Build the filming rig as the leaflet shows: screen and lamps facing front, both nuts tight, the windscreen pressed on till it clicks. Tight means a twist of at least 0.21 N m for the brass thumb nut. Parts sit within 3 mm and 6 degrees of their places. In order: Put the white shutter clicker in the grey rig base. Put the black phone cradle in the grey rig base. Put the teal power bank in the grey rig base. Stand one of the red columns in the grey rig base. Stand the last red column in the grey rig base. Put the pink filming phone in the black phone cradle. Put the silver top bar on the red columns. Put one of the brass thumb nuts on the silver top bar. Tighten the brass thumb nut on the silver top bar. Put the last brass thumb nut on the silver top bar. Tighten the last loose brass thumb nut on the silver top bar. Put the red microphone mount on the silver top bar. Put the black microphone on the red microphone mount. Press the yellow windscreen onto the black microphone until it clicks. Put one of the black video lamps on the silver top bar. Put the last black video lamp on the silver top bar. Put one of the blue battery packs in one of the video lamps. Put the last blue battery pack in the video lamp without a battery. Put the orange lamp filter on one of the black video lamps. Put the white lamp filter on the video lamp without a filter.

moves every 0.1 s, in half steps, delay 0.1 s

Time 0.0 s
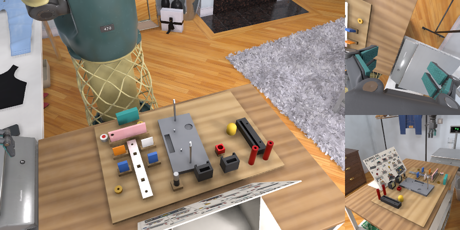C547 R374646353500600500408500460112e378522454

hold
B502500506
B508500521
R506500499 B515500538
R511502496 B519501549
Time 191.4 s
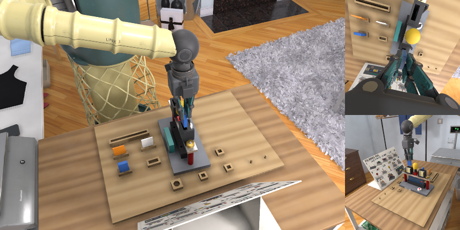C547 R503658404501600500597499526011e386570400

hold
R499500501
R499504501499500501500
R499508501500500503500
R499510501
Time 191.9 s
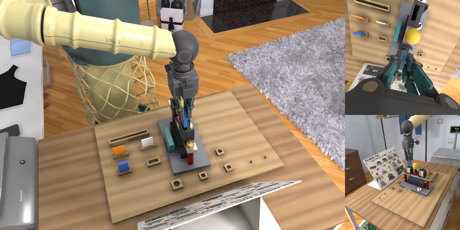C547 R503659404500600500597500526011e387570400

R500510500
R500510500
R501508501
R501508501
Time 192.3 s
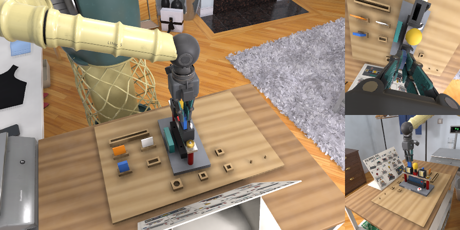C547 R503661404500600500597500526011e387571400

R501508501
R500510500
R500510500
R500510500
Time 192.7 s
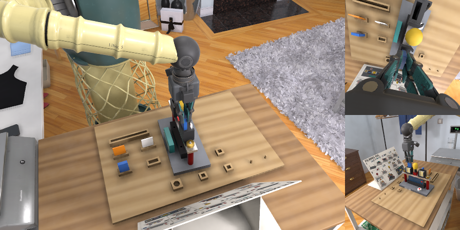C547 R503663404500600500597500526011e388572399

R500510500
R501510501
R500510503
R499510501
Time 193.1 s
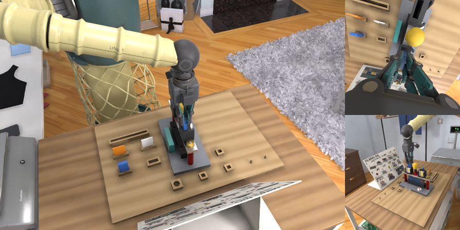C547 R503666404500600500597500526011e388572399

R500508500e499510496
R500508500
R500510500
R500510500
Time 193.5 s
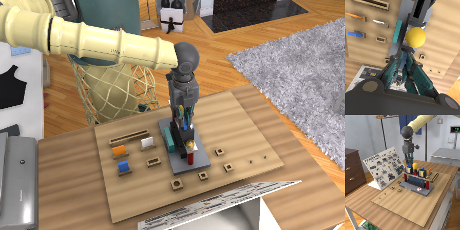C547 R503668404500600500597500526011e388574399

R501510501
R501510501
R500510500
R500508500
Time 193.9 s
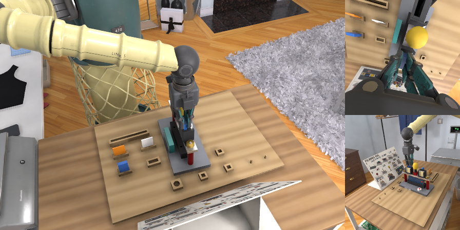C547 R503670404500600500597500526011e389575398

R501508501
R501510501
R500510500
hold
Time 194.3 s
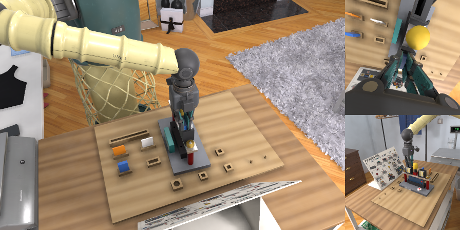C547 R503672404500600500597500526011e390575398

hold
hold
hold
R501502501500500500514
R501502501500500500508
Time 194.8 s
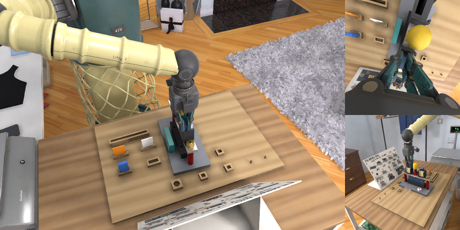C547 R503673404500600500597500526011e389575398

hold
hold
hold
hold
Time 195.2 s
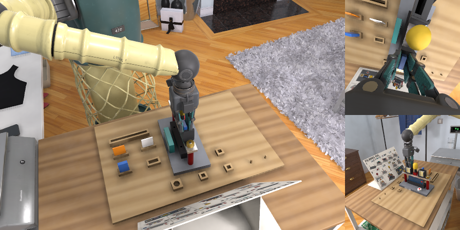C547 R503673404500600500597500526019e390576398

R499490501
R499472501e491492502
R493458498500506500500e483484505
R479454495500518500500e473476505
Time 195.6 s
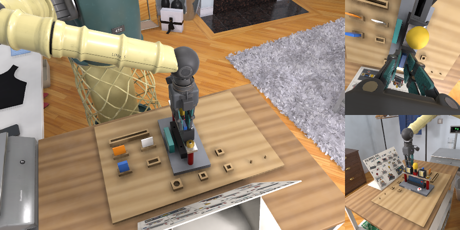C547 R502668404500600500597500524019e388574399

R454472487500536500509e453476504
R425504479500556500500e432484502
R408530472500572500500e419492500
R401548470500578500500e418500498
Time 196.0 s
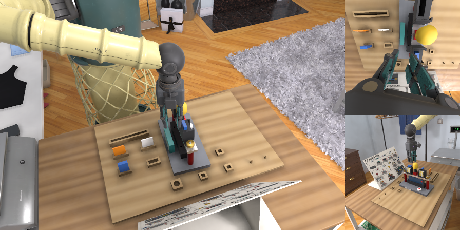C547 R491666401500600500600500493028e379570399

R402556472500576500500e421506498
R405562475500574500500e426512499
R407564473500574500500e431514500
R409568473500572500500e436516500
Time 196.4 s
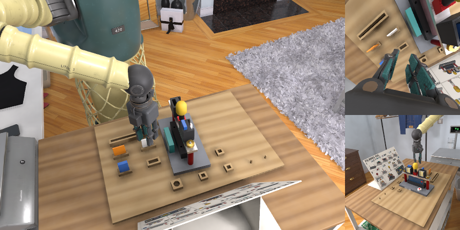C547 R470679394501600500580499441028e361571399

R414568475501568501500e441520499
R419566478501564501500e446522500
R436556482499552501500e460518501
R458542489499532501500
